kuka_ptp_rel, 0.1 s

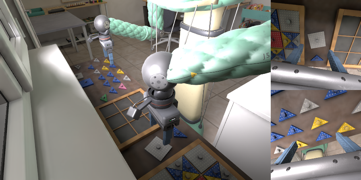R joints -13 9 -17 129 5 -114 20, 429 -151 73, 0 0 -100, 0 -100 0, 110. L joints -7 78 -26 123 60 -70 38, 464 494 110, -1 0 -100, -4 -100 0, 70. Torso joints 853. Base. Camera 636 751 502, -30 -74 -60, -90 42 -7

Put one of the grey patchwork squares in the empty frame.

L: PTP_REL {A1 0.09, A2 -1.70, A3 -0.88, A4 -1.30, A5 -1.80, A6 0.28, A7 -0.67}
L: GRIP(38.9)
